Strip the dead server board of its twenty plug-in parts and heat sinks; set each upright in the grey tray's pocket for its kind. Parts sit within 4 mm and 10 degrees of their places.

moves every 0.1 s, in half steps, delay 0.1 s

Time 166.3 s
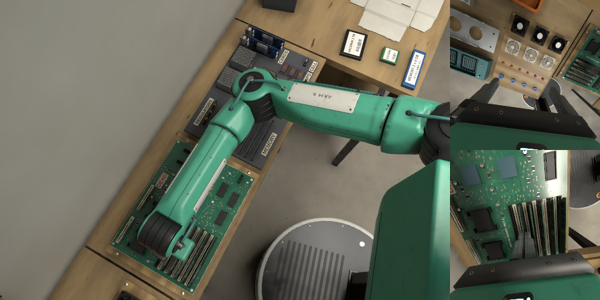C570 R468740275500600501588500452002e519686353 L456691200500600500527500596110e499649119

R504474501
R503462503
R505460512
R514466524
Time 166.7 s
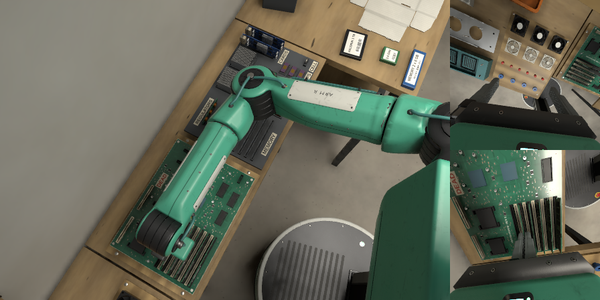C570 R468732275500600501588500452002e518682354 L457691201500600500527500596110e499649119

R527478551
R538486576
R545494592
R549498598
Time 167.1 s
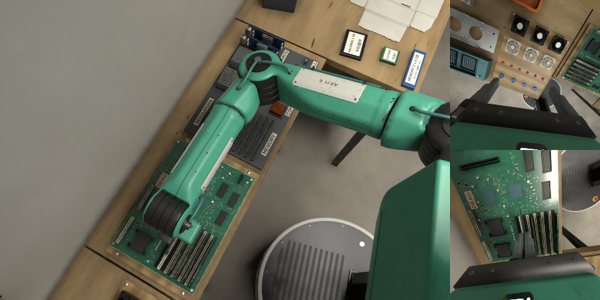C570 R473728286500600501588501452002e523681364 L457691201500600500527500596110e499649119

R549498598
R548498595
R550500596
R550500596
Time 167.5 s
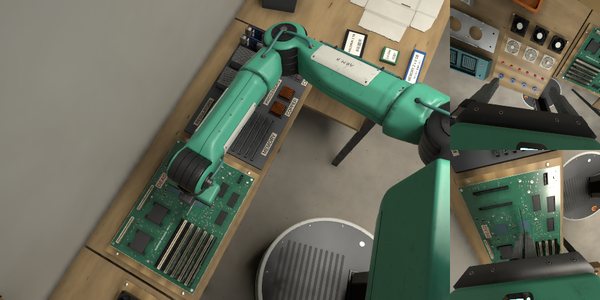C570 R483728307499600501588501452002e538680382 L457691201500600500527500596110e499649119

R549498598
R549498598
R547500597
R547500597
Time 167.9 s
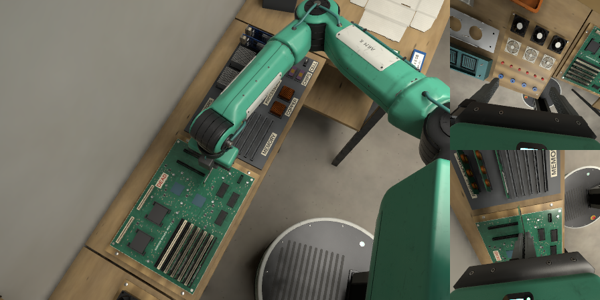C570 R494728328500600501588501452002e557676396 L457691201500600500527500596110e499649119

R549500598
R547504594
R543514583
R535522568
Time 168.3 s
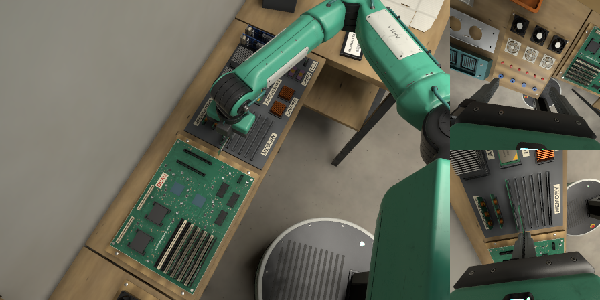C570 R504729350500600501588500452002e578672406 L457691201500600500527500596110e499649119

R522526542
R510524519
R503512505
hold
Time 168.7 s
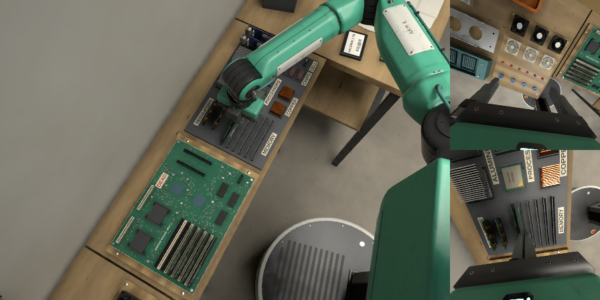C570 R509734360500600501588500452002e588670408 L457691201500600500527500596110e499649119

R501498498
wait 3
R501498498
R501498496
hold
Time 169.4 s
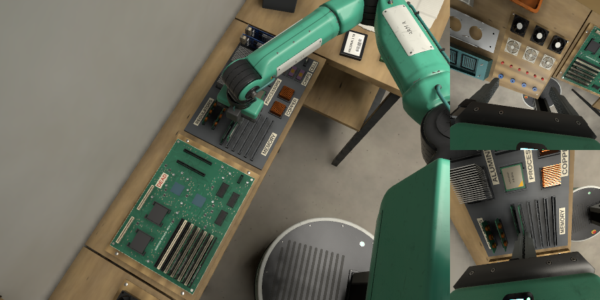C570 R509735360500600501588500452002e588670408 L457691201500600500527500596110e499649119

hold
hold
R502508501501500498500
R502518501504500498500
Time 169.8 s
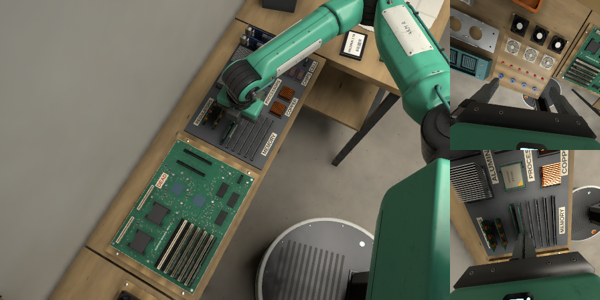C570 R509736360501600501588500452002e587671408 L457691201500600500527500596110e499649119

R503520500507500498500
R503518500505500497500
R501516498
R501512498
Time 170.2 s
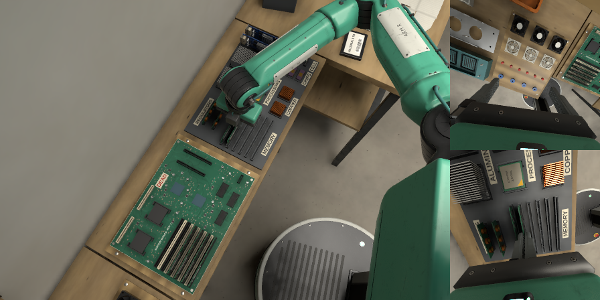C570 R509740360503600504588500452002e585673407 L457691201500600500527500596110e499649119

R501508498502500501500
R500502497
R500504497
R501510498497500500500
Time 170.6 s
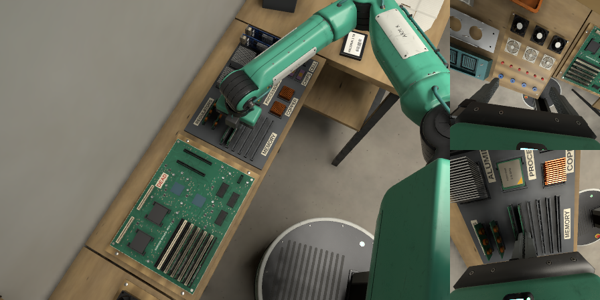C570 R509742359502600505588500452002e585674407 L457691201500600500527500596110e499649119

R503512500493500502500
R503508503493500505500
R503504503496500505500
hold
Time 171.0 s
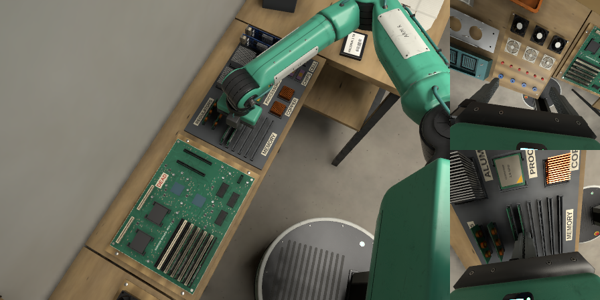C570 R509744360500600501588501452002e587674407 L457691201500600500527500596110e499649119

hold
hold
R501502498500500500510
R501502498500500500509
hold
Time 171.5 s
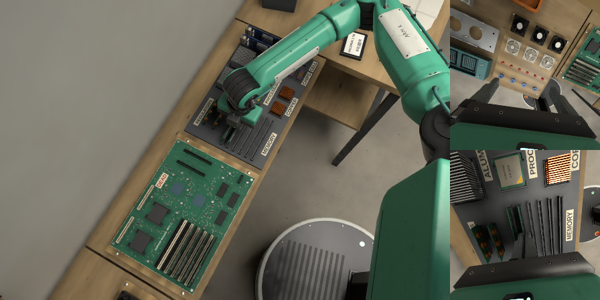C570 R509744360500600501588500452011e587674407 L457691201500600500527500596110e499649119

hold
hold
hold
R503480500
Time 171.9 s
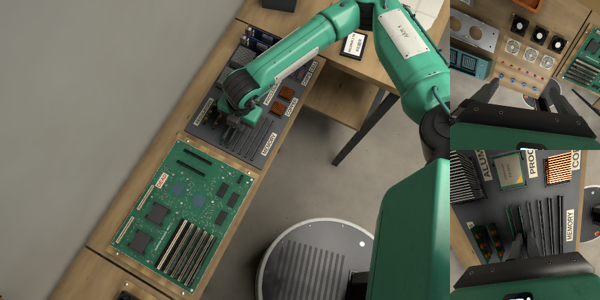C570 R509744360500600501588500452011e587674407 L457691201500600500527500596110e499649119

R500462497
R494448485
R487444466
R476456438
